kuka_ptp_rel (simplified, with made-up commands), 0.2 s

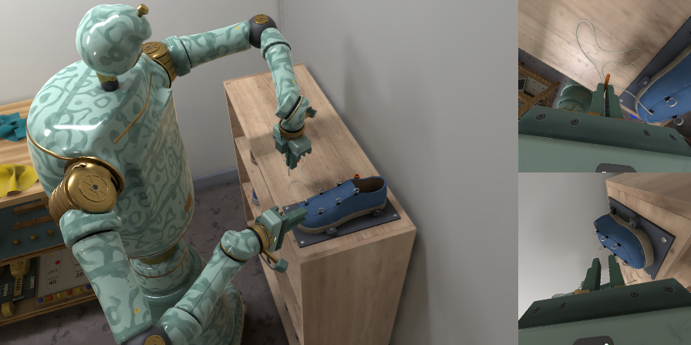R joints 49 50 -79 122 -14 -29 0, 459 -50 118, 67 71 -22, -21 -9 -97, 15. L joints 98 36 -105 110 119 -98 -34, 417 156 100, -5 7 -100, 69 -72 -8, 5. Torso joints 387. Base. Camera 534 -793 1016, -16 69 -70, 99 13 -9

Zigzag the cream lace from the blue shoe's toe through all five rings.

R: PTP_REL {A1 0.10, A2 -0.02, A3 -0.04, A4 -0.01, A5 0.10, A6 -0.04, A7 -0.02}
L: PTP_REL {A1 -0.99, A2 -2.79, A3 2.57, A4 -2.60, A5 0.80, A6 -3.63, A7 -14.71}
L: GRIP(0.5)
